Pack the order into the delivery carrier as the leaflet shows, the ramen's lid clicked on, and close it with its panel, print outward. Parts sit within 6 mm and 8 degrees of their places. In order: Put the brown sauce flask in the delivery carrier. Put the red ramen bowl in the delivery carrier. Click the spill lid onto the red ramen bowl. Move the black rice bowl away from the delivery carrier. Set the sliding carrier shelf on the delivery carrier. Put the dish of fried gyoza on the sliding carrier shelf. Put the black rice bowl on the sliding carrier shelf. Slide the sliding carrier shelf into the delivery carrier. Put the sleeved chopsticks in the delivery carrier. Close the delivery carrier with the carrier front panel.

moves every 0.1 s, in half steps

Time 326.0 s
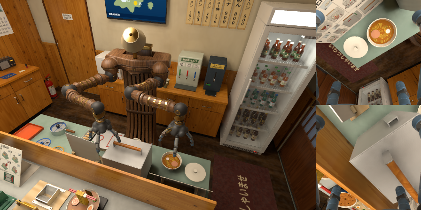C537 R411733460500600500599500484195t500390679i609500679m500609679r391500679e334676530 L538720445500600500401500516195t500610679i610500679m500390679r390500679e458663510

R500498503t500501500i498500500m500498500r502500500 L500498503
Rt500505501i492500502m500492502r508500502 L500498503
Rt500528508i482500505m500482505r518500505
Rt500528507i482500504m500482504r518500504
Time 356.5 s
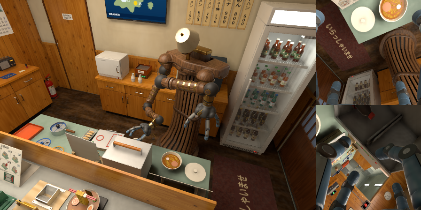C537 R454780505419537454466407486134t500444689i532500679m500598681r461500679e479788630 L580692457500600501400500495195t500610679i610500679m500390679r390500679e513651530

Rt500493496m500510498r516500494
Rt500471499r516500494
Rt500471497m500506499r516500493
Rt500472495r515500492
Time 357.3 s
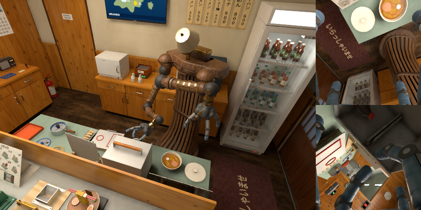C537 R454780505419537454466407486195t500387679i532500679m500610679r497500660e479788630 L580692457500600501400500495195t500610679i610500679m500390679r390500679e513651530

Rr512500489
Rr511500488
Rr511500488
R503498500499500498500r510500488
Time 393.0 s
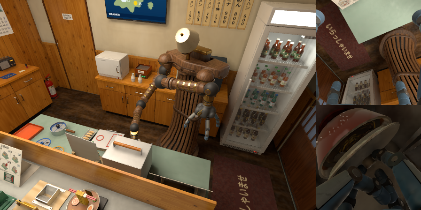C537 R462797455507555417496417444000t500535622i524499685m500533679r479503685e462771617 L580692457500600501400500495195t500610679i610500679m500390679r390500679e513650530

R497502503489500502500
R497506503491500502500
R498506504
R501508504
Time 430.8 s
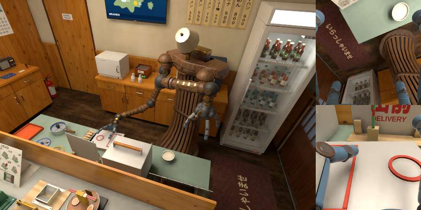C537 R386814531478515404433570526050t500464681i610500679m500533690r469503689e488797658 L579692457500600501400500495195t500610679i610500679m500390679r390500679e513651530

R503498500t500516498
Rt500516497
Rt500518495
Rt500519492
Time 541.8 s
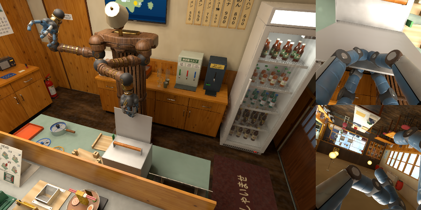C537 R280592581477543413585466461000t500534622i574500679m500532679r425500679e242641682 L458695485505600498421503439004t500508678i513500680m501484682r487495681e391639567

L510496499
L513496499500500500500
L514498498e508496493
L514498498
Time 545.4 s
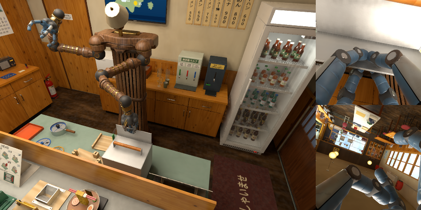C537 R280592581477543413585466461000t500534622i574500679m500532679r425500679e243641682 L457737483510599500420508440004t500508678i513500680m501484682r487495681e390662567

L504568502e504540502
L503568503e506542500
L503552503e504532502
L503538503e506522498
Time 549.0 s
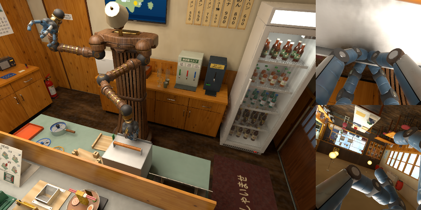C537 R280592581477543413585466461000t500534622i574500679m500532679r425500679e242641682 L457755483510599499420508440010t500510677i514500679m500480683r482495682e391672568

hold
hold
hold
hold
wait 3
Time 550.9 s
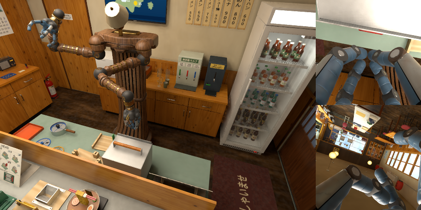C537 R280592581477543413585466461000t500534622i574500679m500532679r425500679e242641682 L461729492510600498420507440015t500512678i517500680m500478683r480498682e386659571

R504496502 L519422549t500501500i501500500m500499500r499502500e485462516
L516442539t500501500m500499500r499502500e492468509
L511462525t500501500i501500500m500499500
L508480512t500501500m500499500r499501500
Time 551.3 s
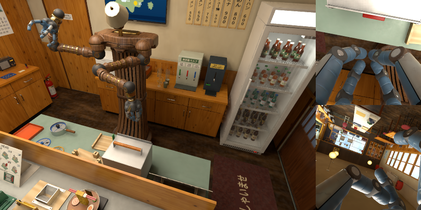C537 R280592581477543413585466461000t500534622i574500679m500532679r425500679e242641682 L463717499510600498420507440017t500514678i518500679m500477682r479500682e383652574

Lt500501500i501500500m500499500
Lt500501500m500499500r499500500
Lt500501500i501500500m500499500r499500500
Lt500504501i501500499m500505496r503500497
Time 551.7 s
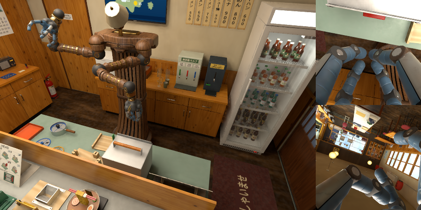C537 R280592580477543413585466461000t500534622i574500679m500532679r425500679e242641682 L463718500510599499420508440019t500515678i518500679m500476682r479500682e383652574

Lt500510501i506500499m500499496r497500497
Lt500514501i511500500m500492498r491500498
Lt500516500i516500500m500485499r484500499
Lt500517500i518500500m500483500r482500500
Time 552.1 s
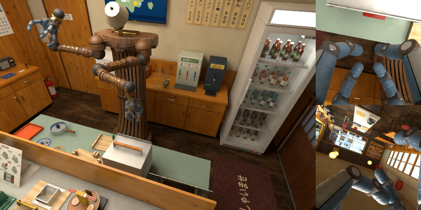C537 R280592581477543413585466461000t500534622i574500679m500532679r425500679e242641682 L463717500510599499420508440044t500532679i531500678m500469678r469500679e383652574

Lt500517500i518500500m500482500r481500500
Lt500517500i519500500m500482500r482500500
Lt500517500i518500500m500482500r482500500
Lt500517500i518500500m500482500r482500500
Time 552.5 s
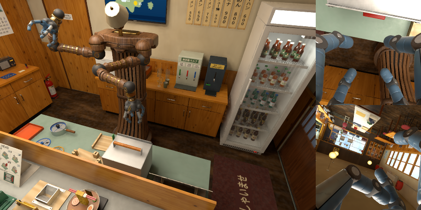C537 R280592581477543413585466461000t500534622i574500679m500532679r425500679e242641682 L463718500510599499420508440089t500555679i554500678m500447679r446500679e383652574

Lt500517500i518500500m500482500r482500500
Lt500517500i518500500m500482500r482500500
Lt500517500i518500500m500481500r482500500
Lt500517500i518500500m500482500r482500500
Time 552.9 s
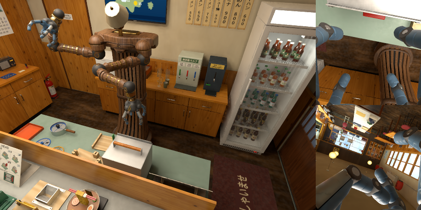C537 R280592581477543413585466461000t500534622i574500679m500532679r425500679e242641682 L463718500510599499420508440134t500578679i576500679m500424679r424500679e383652574

Lt500517500i518500500m500482500r482500500
Lt500517500i518500500m500482500r482500500
Lt500518500i518500500m500482500r482500500
Lt500518500i518500500m500483500r482500500
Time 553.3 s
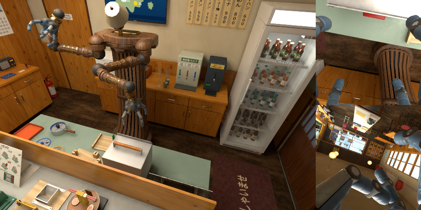C537 R280592581477543413585466461000t500534622i574500679m500532679r425500679e242641682 L463718500510599499420508440182t500602679i600500679m500400679r400500679e383652574

Lt500509501i513500500m500487500r487500500
Lt500506500
Lt500503499m500498500
Lt500501499
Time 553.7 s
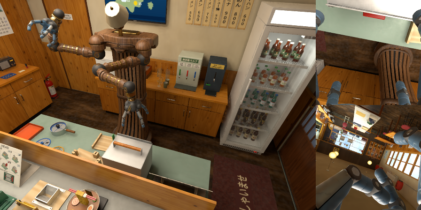C537 R280592581477543413585466461000t500534622i574500679m500532679r425500679e242641682 L463718500510599499420508440195t500611679i610500679m500390679r390500679e383652574

hold
hold
hold
hold
hold
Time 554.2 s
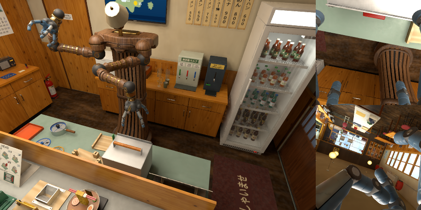C537 R280592581477543413585466461000t500534622i574500679m500532679r425500679e242641682 L463718500510599499420508440195t500610679i610500679m500390679r390500679e383652574

hold
hold
hold
hold
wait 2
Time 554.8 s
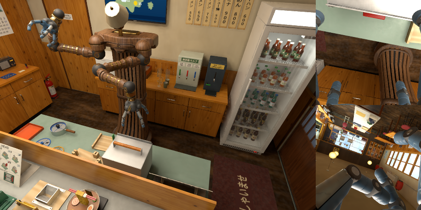C537 R280592581477543413585466461000t500534622i574500679m500532679r425500679e242641682 L463718500510599499420508440195t500610679i610500679m500390679r390500679e383652574

done
